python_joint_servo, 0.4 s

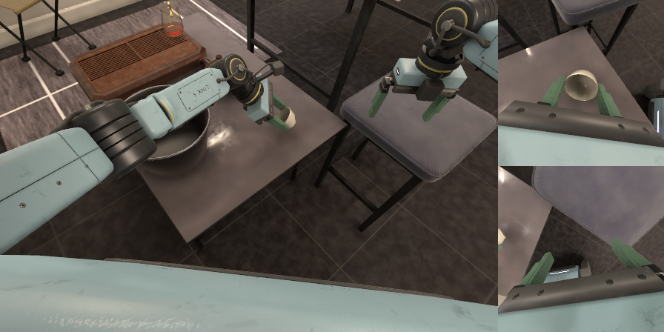R joints 66 40 -67 76 -109 92 -148, 534 -289 154, 0 0 -100, 0 -100 0, 110. L joints 55 2 -57 37 -96 54 -74, 586 -35 57, 14 -67 -73, -99 -10 -10, 57. Torso joints 11. Camera 90 7 579, 53 6 -85, 10 -99 0
right.servo_j([1.151, 0.695, -1.175, 1.327, -1.908, 1.603, -2.579])
right.gripper.move(0.110)
left.servo_j([0.959, 0.037, -0.989, 0.652, -1.669, 0.947, -1.290])
left.gripper.move(0.057)
torso.move(0.011)

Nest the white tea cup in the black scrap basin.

left.servo_j([1.076, 0.217, -1.108, 1.070, -1.808, 1.127, -0.877])
left.gripper.move(0.051)
